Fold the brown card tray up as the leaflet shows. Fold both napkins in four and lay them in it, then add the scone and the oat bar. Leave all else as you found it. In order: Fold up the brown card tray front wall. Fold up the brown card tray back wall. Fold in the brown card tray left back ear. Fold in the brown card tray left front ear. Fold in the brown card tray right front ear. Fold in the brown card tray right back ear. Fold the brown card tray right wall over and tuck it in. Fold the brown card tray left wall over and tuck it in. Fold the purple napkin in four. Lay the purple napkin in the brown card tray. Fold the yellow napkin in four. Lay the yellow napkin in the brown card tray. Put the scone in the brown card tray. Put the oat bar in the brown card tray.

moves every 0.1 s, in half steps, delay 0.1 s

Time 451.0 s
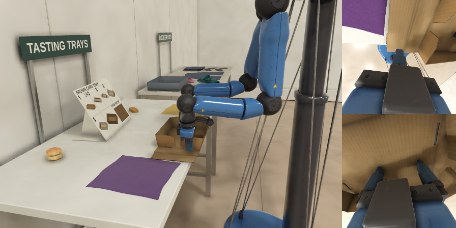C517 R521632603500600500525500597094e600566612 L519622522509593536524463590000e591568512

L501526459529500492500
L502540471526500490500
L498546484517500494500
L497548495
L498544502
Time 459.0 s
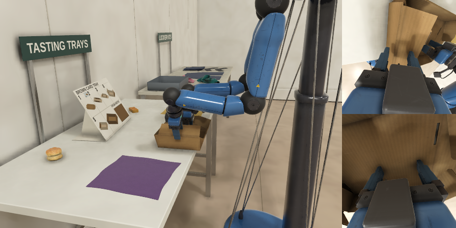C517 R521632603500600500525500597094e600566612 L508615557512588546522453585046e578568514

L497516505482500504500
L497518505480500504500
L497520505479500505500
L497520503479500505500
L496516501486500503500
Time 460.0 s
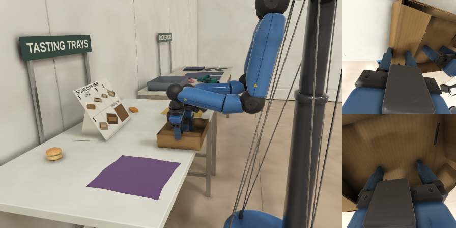C517 R521632603500600500525500597094e600566612 L508618559506596526524473593039e578567515

L496522499469500507500
L495522497469500507476
L495520495477498505500
L498522500488500503490
L498524500496500501491
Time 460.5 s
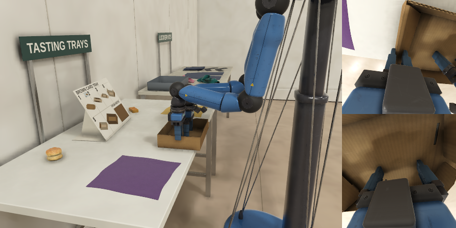C517 R521632603500600500525500597094e600566612 L507621557500600501524499597019e576567518

L498528500500500498491
L497528497500500498491
L497526495502500498491
L497526495500500498492
L497526497498500498492
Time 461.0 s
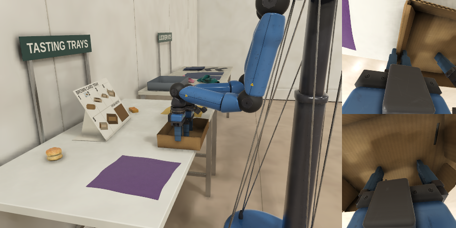C517 R521632603499600500525500597094e600566612 L507622556500600501525499597015e576567518

L497526497498500498493
hold
hold
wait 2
L497520497
L497514497
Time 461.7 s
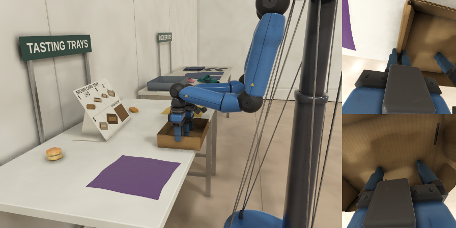C517 R521632603499600500525500597094e600566612 L507622556500600501525499597015e577567518

L497508497
L497502497
hold
L498500498
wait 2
L498502500496500499512
L498502502
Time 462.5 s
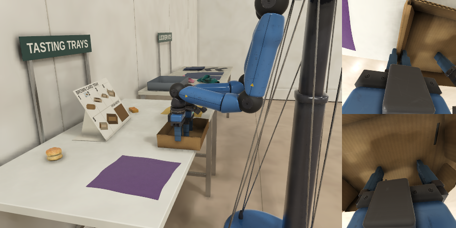C517 R521632603500600500525500597094e600566612 L507622556500600502525498597015e577567517

L499502506
L500502510496498499516
L501510512
L500520508498500500504
L497524505
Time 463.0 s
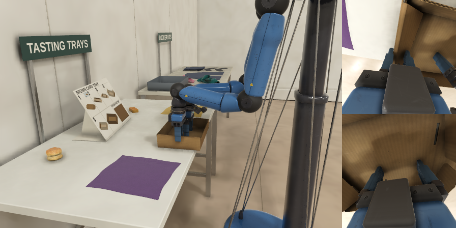C517 R521632603500600500525500597094e600566612 L508623558499600501525500597034e577567518

L497526503
L497536503
L498546500
L498552500
L498556498
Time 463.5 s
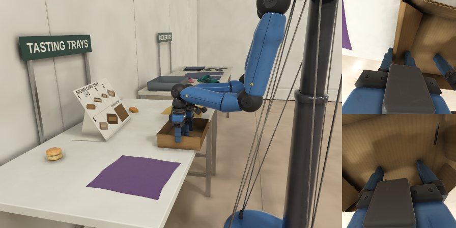C517 R521632603499600500525500597094e600566612 L508624559498600499524502597035e576567519

R490506502500500498500 L490506500500500498500
hold
R492506502
hold
hold
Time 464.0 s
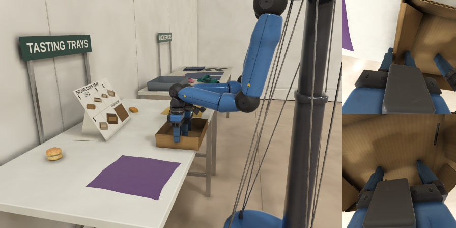C517 R520632604500600500525500597094e599566612 L506624559499600498524502597035e575567519

hold
hold
hold
hold
hold
R500510500 L502506498502500500516
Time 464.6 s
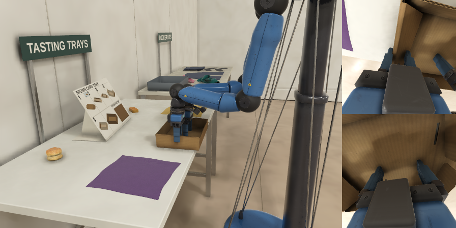C517 R520632604499600500525500597094e599566612 L506624559499600498524502597034e576567519

R500514500 L499508494503502497518
R500518500 L499510494505502497500
R502522500 L499512494505500497500
L498510498
R502524500 L498512502504500499500
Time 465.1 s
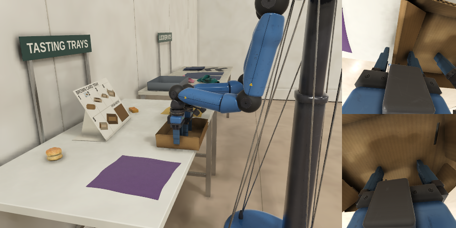C517 R520632604499600500525500597094e599566612 L507625558501600502525497597053e576567518

L499514506504500499500
L499514506504500499500
hold
L494506501
L494504501
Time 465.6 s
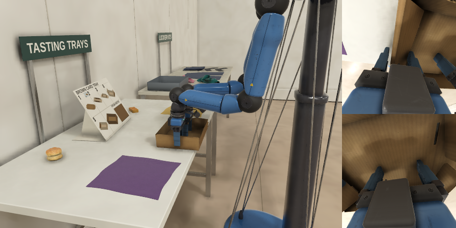C517 R520632604499600500525500597094e599566612 L507627559501600506525494597053e576567518

hold
hold
L496502501500500498490
L494502499500500498483
hold
L495506497498500500476
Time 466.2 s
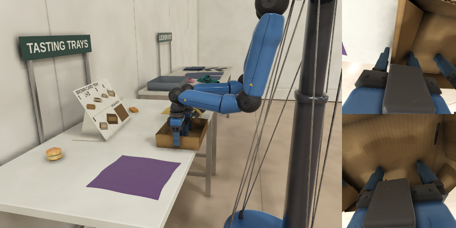C517 R520632604499600500525500597094e599566612 L507627559502600505525494597037e576567518

L495508497
L498508498498500498491
L498510498
L498512498498500500490
L497512497496500501490
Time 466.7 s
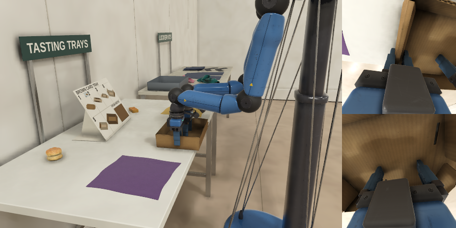C517 R520632604499600500525500597094e599566612 L506627557501600505525495597021e576567518

L497514495492500502490
L494516493490500502490
L494516491488500503490
hold
hold
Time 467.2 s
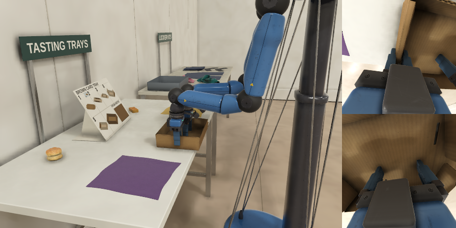C517 R520632604499600500525500597094e599566612 L506627557501600505525494597020e576567518

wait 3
L497510495488500503510
L498504498486500503516
L498500500482500504500
L498500500477500505518
L498500502473500506500
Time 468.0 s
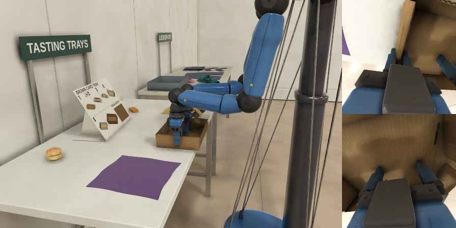C517 R520632604499600500525500597094e599566612 L506627557500600502525498597028e576567518

L498500502475500506500
L496502499480500504500
L496502499484500503500
hold
L496500501
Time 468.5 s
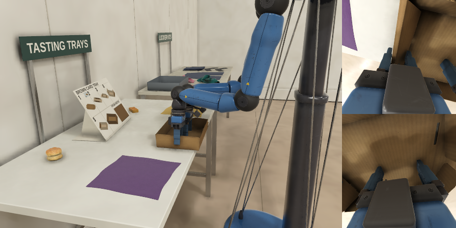C517 R520632604499600500525500597094e599566612 L507627557496599484525517595039e574566521

hold
hold
L496502501498500500490
hold
L496500501500500498500
hold
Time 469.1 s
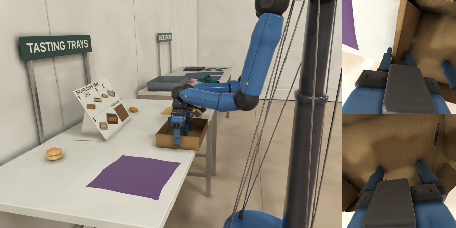C517 R520632604499600500525500597094e599566612 L506627557496598483525517595038e574566521

hold
hold
L497502507500500500490
L497502503
L497502503498500500490
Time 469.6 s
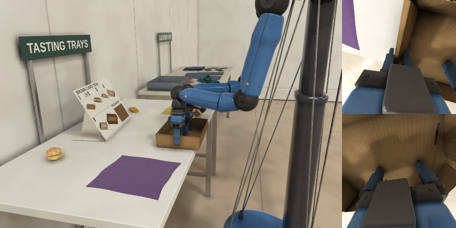C517 R520632604499600500525500597094e599566612 L506626556497599485525516596025e574567521

L496502501496500501490
L496500499494500501490
L495500497492500502490
L495500497492500502491
L496500501492500502492
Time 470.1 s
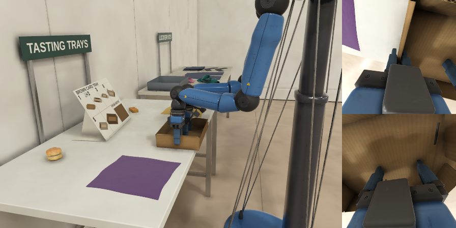C517 R520632604499600500525500597094e599566612 L506626555497599486525514596015e575567520

L496500501492500502492
L496500501492500502493
hold
hold
hold
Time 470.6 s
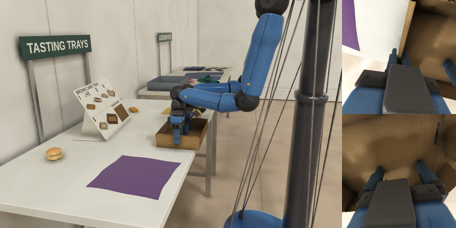C517 R520632604499600500525500597094e599566612 L506626555497599487525513596015e575567520

hold
L496502499486500503504
L496504499482500504500
L496504499482500504504
L495504497480500504500
L495506497479500505504
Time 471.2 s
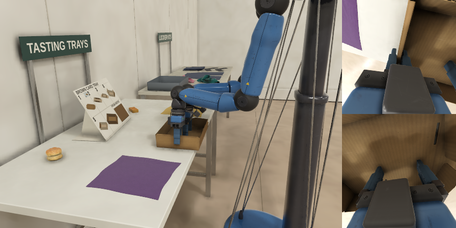C517 R520632604499600500525500597094e599566612 L506626555495598480525520595018e574566521

L495506497477500505500
L495506497482500504504
L496508499
L496508499488500503504
hold
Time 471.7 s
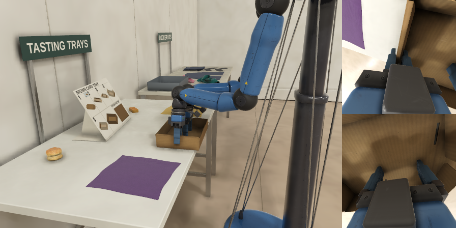C517 R520632604499600500525500597094e599566612 L506626554494596474524527593020e573566523

hold
L496510499486500503500
L495510497480500504500
L495512497479500505504
L495512497479500505500
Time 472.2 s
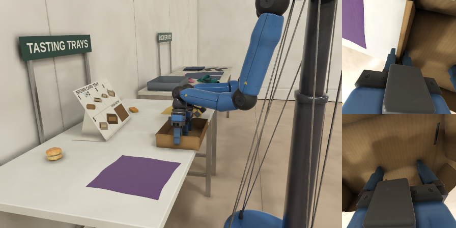C517 R520632604499600500525500597094e599566612 L506626554492595469524532592022e572566524

L495514497482500504504
hold
L496514499488500503504
hold
hold
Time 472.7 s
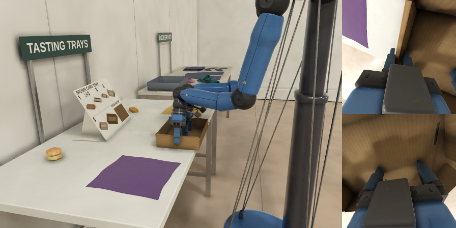C517 R520632604499600500525500597094e599566612 L506626554491593466523536590024e572566525

L496510499492500500510
L496508499494500499518
L497498505502500500500
L500494510514500497500
L500494508521500495500
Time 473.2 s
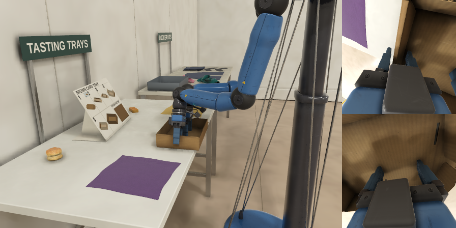C517 R520632604499600500525500597094e599566612 L506626555492595469524532592042e572566524

L497494505523500495500
L497496503515500495500
hold
hold
hold
hold
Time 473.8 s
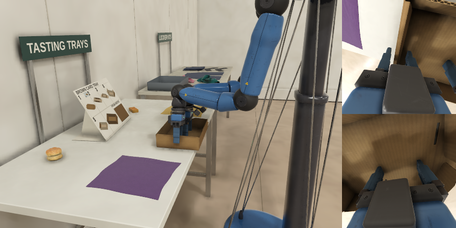C517 R520632604499600500525500597094e599566612 L506625556495598480525521595042e574566522

hold
L498504498
hold
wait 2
L496486501510500498500
L496468501520500496500
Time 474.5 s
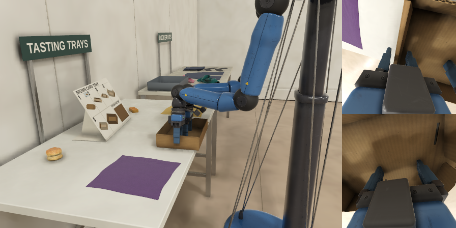C517 R520632604499600500525500597094e599566612 L506624556496598483525518595042e574567521

L497460503521500493500
L497460505521500493500
L499470515517500494500
L503482524509500496500
L502494528
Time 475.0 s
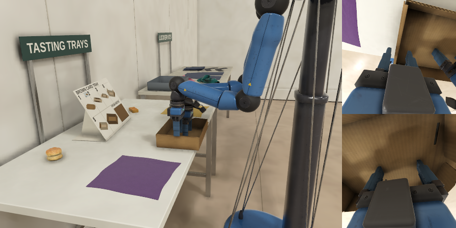C517 R520632604499600500525500597094e599566612 L507614559500600499525501597042e575567519

L502504526502500500500
L500512516
L497516507
L496518501
L498516500
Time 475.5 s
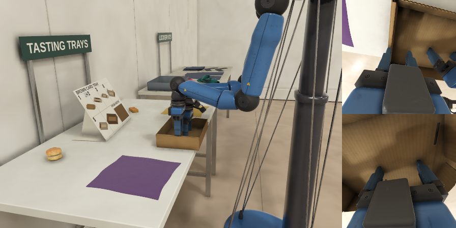C517 R520632604499600500525500597094e599566612 L508617562500600500525500597042e574567520

L498514500
hold
hold
R502520500 L496504499502498498508
R502518500 L496496499502498498520
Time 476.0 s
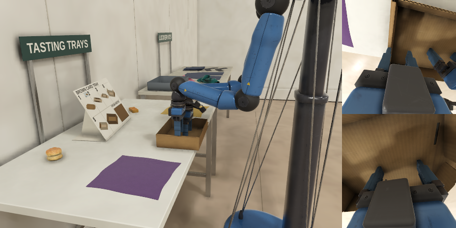C517 R520632604499600500525500597094e599566612 L508617562500600499525500597042e574567520

R502516500 L498486498
R502512500 L500478500500500500531
R507512496 L505484503
R513512495 L511494506500500500521
R519512494 L515498505
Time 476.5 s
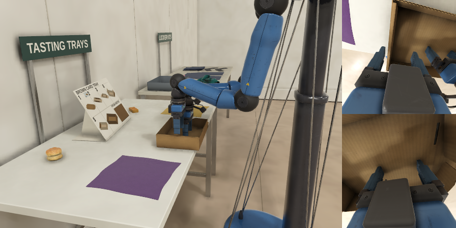C517 R521632603499600500525500597094e600566612 L509613563500600500525500597083e575567520

R521512495 L516498507500500500511
R516512497 L516498507
R510512500 L515498505
hold
L502500502
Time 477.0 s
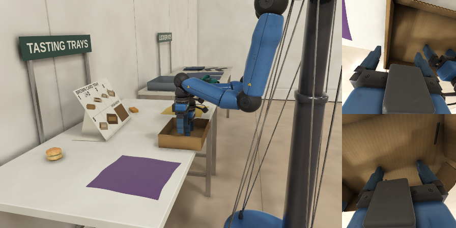C517 R523632603499600500525500597094e602566612 L513612564500600500525500597094e577567519

hold
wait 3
L500498502
hold
hold
hold
